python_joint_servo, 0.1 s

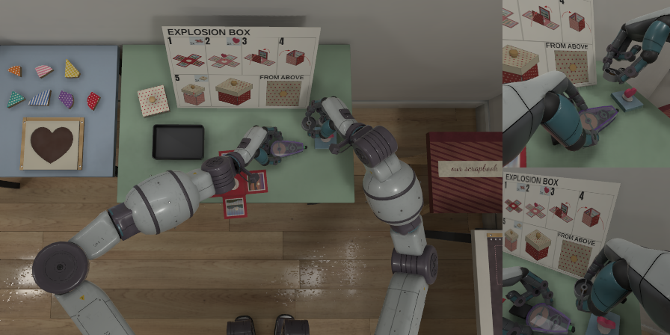R joints 87 30 -26 97 -127 83 -140, 869 -129 100, -3 46 -89, 100 7 1, 23, tips 21 28 153, 23 85 155, 9 56 79. L joints 136 40 -115 105 57 -22 95, 805 -30 25, -6 -64 -77, -99 14 -3, 29, tips 25 -23 153, 23 -90 154, 9 -56 79. Torso joints 271. Base. Camera 592 54 1317, 12 0 -99, -2 -100 0
right.servo_j([1.512, 0.520, -0.453, 1.698, -2.217, 1.449, -2.450])
right.gripper.move(0.023)
right.move_thumb(0.021, 0.028, 0.153)
right.move_index(0.023, 0.085, 0.155)
right.move_middle(0.009, 0.056, 0.079)
left.servo_j([2.370, 0.701, -1.999, 1.828, 0.993, -0.377, 1.664])
left.gripper.move(0.029)
left.move_thumb(0.025, -0.023, 0.153)
left.move_index(0.023, -0.090, 0.154)
left.move_middle(0.009, -0.056, 0.079)
torso.move(0.271)
base.move(0.000, 0.000, 0.000)

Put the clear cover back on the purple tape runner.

right.servo_j([1.513, 0.519, -0.454, 1.692, -2.216, 1.448, -2.453])
right.gripper.move(0.008)
right.move_thumb(0.022, 0.035, 0.152)
right.move_index(0.024, 0.078, 0.154)
right.move_middle(0.009, 0.056, 0.080)
left.servo_j([2.344, 0.698, -1.992, 1.819, 0.967, -0.380, 1.673])
left.gripper.move(0.014)
left.move_thumb(0.026, -0.056, 0.145)
left.move_index(0.027, -0.058, 0.145)
left.move_middle(0.009, -0.055, 0.079)
